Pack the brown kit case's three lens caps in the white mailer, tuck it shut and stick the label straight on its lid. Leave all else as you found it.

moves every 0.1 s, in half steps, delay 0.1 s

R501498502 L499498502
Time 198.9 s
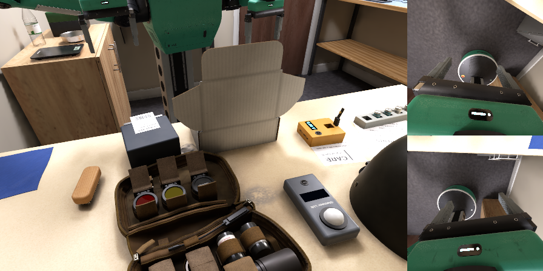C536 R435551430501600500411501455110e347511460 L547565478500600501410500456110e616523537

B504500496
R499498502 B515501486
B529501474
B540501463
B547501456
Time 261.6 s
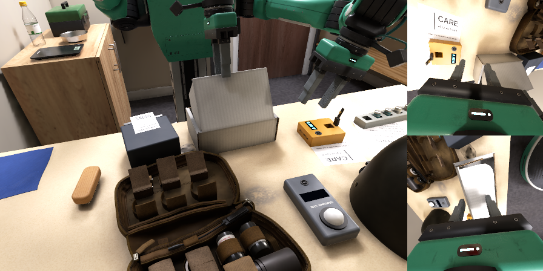C536 R508561395506597477477524594050e416484426 L555573376462593505409464478047e606544462

L403544482512504503500
L401546486510504502500
L403546486510504504500
L403544486510504504500
L406542492510504504500
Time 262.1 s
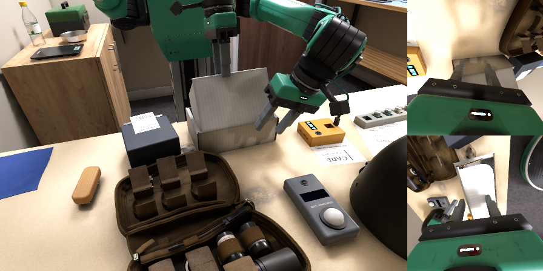C536 R508561396506597477477524594049e416484426 L529586371459590517410463478047e585548449

L416538502512506505500
L445524524516506505500
L472510541516506505500e488510495
L491500532510504502500
L499498514
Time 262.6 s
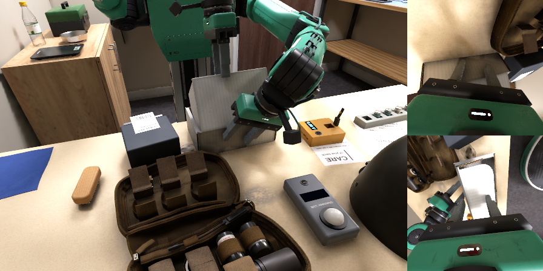C536 R508561396506597477477524594050e416484426 L514593375457585530410462478047e572553444

hold
hold
hold
R489516516488500497500
R483532527476498495500
R487540521474498495500
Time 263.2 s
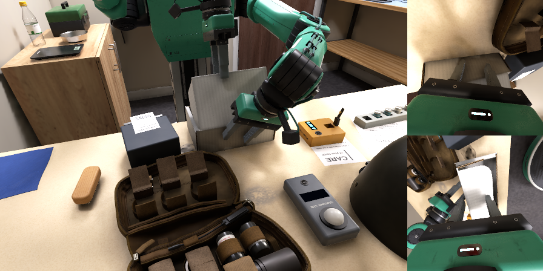C536 R507563397507596472477529593049e415483426 L514593375457585531410462478047e572553444

R496538508478500495500
R500534498482500495500e514498501
R502528494486500495500e516500501
R500526500486500497500
R500526506486500497500
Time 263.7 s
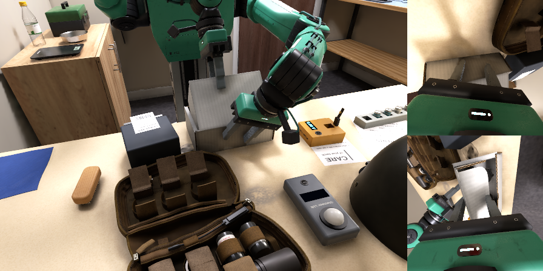C536 R506572399512589456478545586050e415481428 L514593375457585531410462478047e572553444

R500528506488500497500
R500528506490500498500
R498524506500500500500
R498518506512500503500
R498516504522500505500
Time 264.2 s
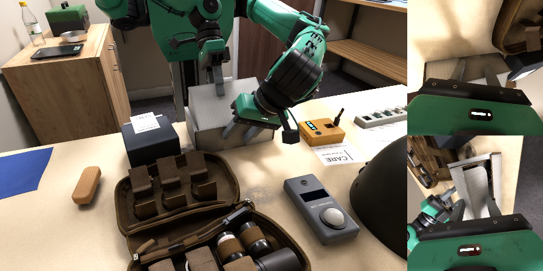C536 R505578401513586451478551583051e419481428 L514593375457585531410462478047e572553444

R498516504528500507500
R500512502520500505500
R500506500
hold
hold
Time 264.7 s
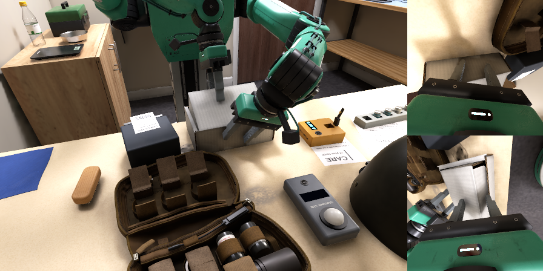C536 R505580401510592463477538589050e417485425 L514593375457585531410462478047e572553444

R497506512502502500520
R495512522e508498500
R495512518
R497510512
R500514508504500502500
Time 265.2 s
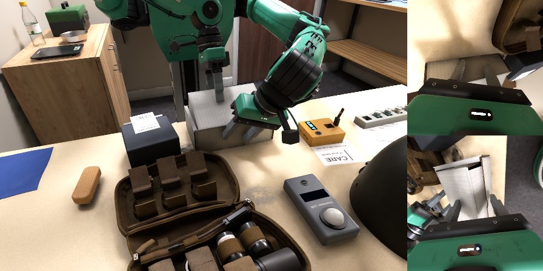C536 R504582404510592463478538590071e418484426 L514593375457585531410462478047e572553444

R498520508508500502500
R498522508510500502500
R498522506510500502500
R500518504508500502500
R500512502
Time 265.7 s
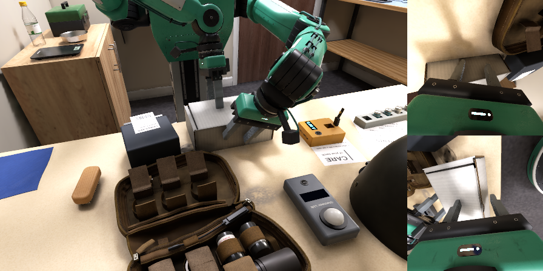C536 R504587405508595469477532592070e419487424 L514593375457585531410462478047e572553444

R500508502
R498496502 L500492500500500498500
R494460508500500500500 L506458490493498488500
R483420511496498498500 L513420483483496477500
R458406506490496496500e434454535 L525400489479496471500
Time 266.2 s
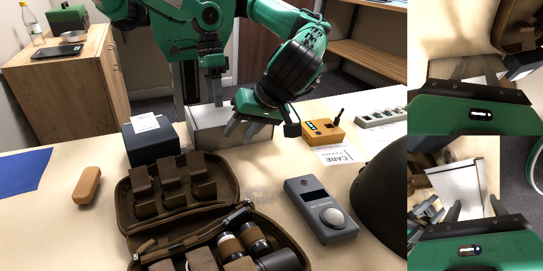C536 R503583406508595469477532592070e417487424 L515588373462588528408467478047e572550444

R432420495484494495500 L536402502481494471500
R417440486478494493500 L544408512481494469500
R409458484476494493500 L537418524479494469500e537438516
R401474482474492493500 L506440546477494467500
R399488483474492493500e367556524 L473468563479496469500
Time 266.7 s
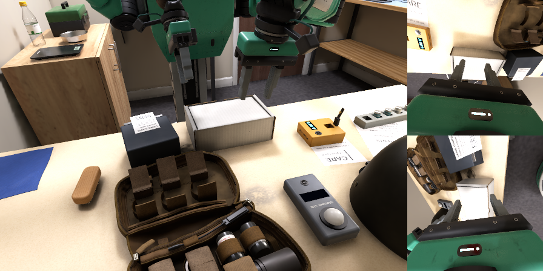C536 R483566403516587454474549583070e392479435 L524564376488599508403490477047e579532446

R397504483474492491500e355598518 L474488545487498479500
R397518481474492491500e355622526 L489498516
R405530482474494493500e370628536
R415536486476494495500e388628547
R448522496486496497500e434580535
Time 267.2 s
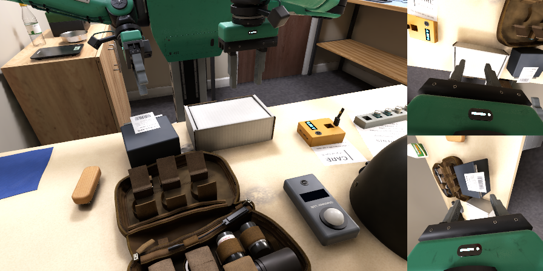C536 R456570398527572436473569567070e355504443 L520562383500600500403500476047e583528448

R482506501e477532513
R504498500e502504496
Re504502494
hold
hold
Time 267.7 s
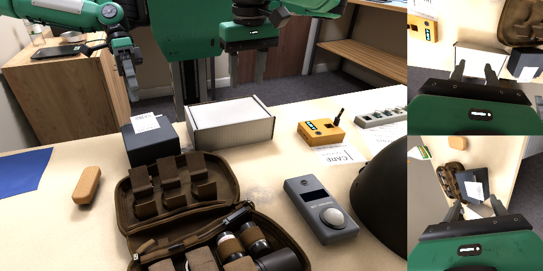C536 R452572398528570434473572564070e346514448 L520562383500600500403500476047e583528448

R504538492484498493460
R511574480471496487500
R517566471478496489500
R522536463490498496500e521536469
R517510475496500500500
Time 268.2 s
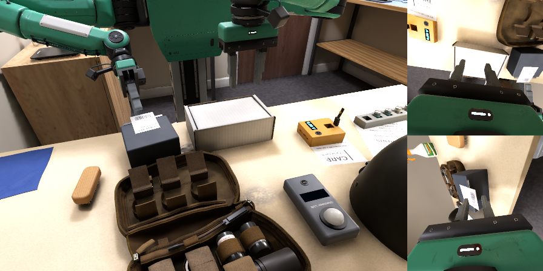C536 R454584392534558426477581553030e347524445 L519562383500600500403500476047e583528448

hold
hold
hold
hold
hold
R504500502
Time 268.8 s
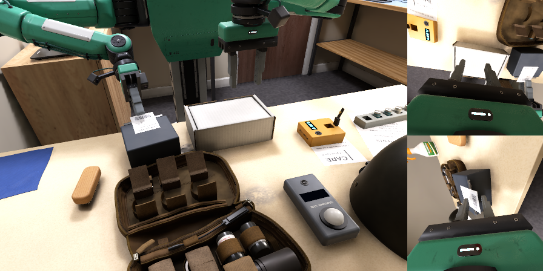C536 R455585390534557425477582552030e348526442 L520562383500600500403500476047e583528448

hold
hold
hold
R502498502500500500470
hold
hold
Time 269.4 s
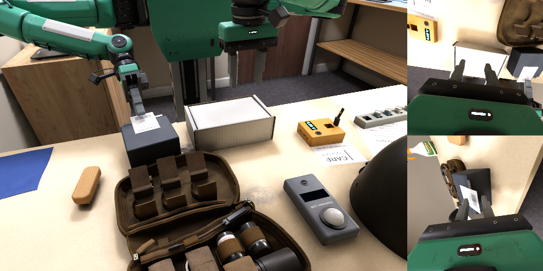C536 R456585390534557425477582552025e349526442 L520562383500600500403500476047e583528448

hold
hold
hold
hold
hold
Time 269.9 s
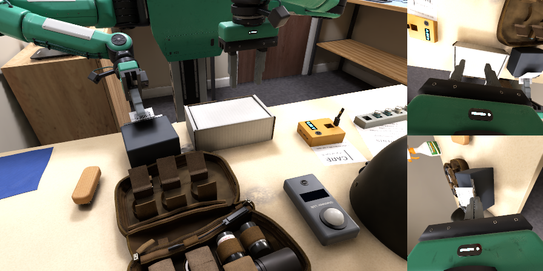C536 R456583390534555424478584550000e348526442 L520562383500600500403500476047e583528448

R500514504
hold
R500508502
R502498500
R504480496
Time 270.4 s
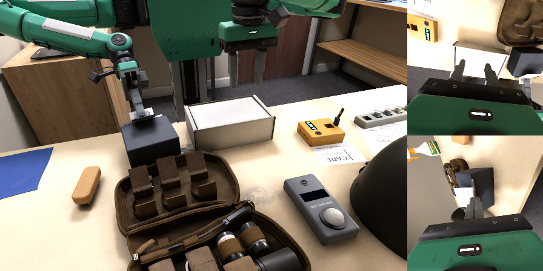C536 R456583390534555424478583551000e348526442 L520562383500600500403500476047e583528448

R506458490
R522442495498502500500
R546438506492504498500e542464466
R573450517488506495500e573462441
R595476524488508495500e608474419
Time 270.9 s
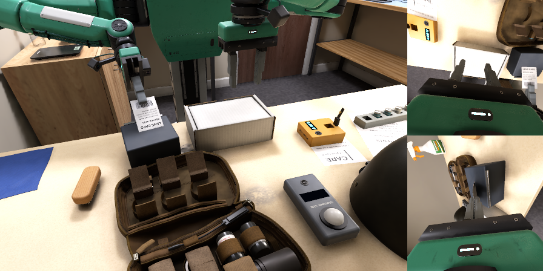C536 R461572389533555423478584550000e353520439 L520561383500600500403500476047e583528448

R607492529490510496500e634484412
R609498531490510498500e646490418
R609498533490510498500e655494431
R609498533490510498500
R609498533490510496500
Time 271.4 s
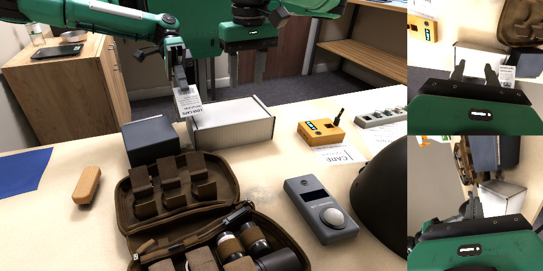C536 R488570396528547416485588544000e387514419 L520562383500600500403500476047e583528448

R609498533490508496500
R583498528492506498500e613510485
R539498514e554500496
hold
hold
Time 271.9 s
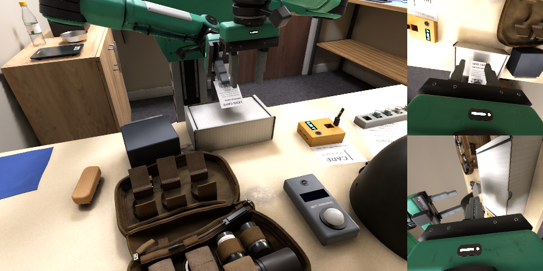C536 R511570402523540411490591539000e419516412 L520562383500600500403500476047e583528448

hold
hold
hold
R498498502
hold
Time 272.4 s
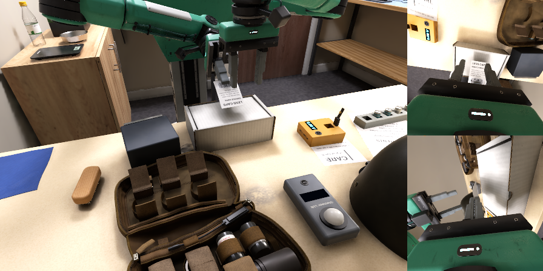C536 R510570402523540411490592539000e419516412 L520562383500600500403500476047e583528448

hold
hold
R498522498496500498500e506508498 L481528513500498500476
R494544494492500498500e520498501 L467558525
R496544496492500498500e522502499 L465572526
R498528504492500498500e522510499 L473568523
